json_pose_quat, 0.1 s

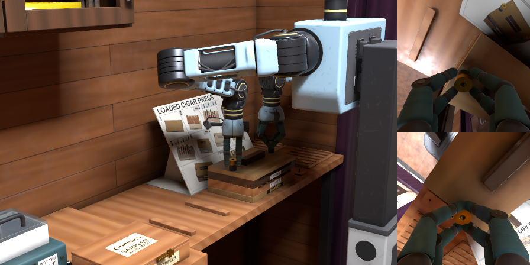R 335 -168 111, 0 0 -100, 74 67 0, 0, tips 21 -4 127, 19 6 130, -19 1 127, -19 -5 129. L 335 66 112, 0 0 -100, 53 -85 0, 19, tips 19 18 131, 19 -18 131, -19 -18 131, -19 18 131. Base. Camera -542 1417 617, 58 -78 -25, -80 -60 -1
{"right": {"position": [0.335, -0.168, 0.111], "rotation": [0.001, 0.406, 0.914, -0.001], "gripper": 0.000, "thumb": [0.021, -0.004, 0.127], "index": [0.019, 0.006, 0.130], "middle": [-0.019, 0.001, 0.127], "ring": [-0.019, -0.005, 0.129]}, "left": {"position": [0.335, 0.066, 0.112], "rotation": [0.000, 0.962, 0.275, -0.001], "gripper": 0.019, "thumb": [0.019, 0.018, 0.131], "index": [0.019, -0.018, 0.131], "middle": [-0.019, -0.018, 0.131], "ring": [-0.019, 0.018, 0.131]}, "base": [0.000, 0.000, 0.000]}

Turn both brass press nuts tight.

{"right": {"position": [0.332, -0.169, 0.112], "rotation": [-0.001, 0.665, 0.747, -0.002], "thumb": [0.019, 0.016, 0.114], "index": [0.019, -0.030, 0.099], "middle": [-0.019, -0.029, 0.102], "ring": [-0.019, 0.031, 0.100]}, "left": {"position": [0.334, 0.067, 0.112], "rotation": [-0.002, 0.827, 0.562, 0.003], "index": [0.019, -0.017, 0.131], "ring": [-0.019, 0.018, 0.132]}}
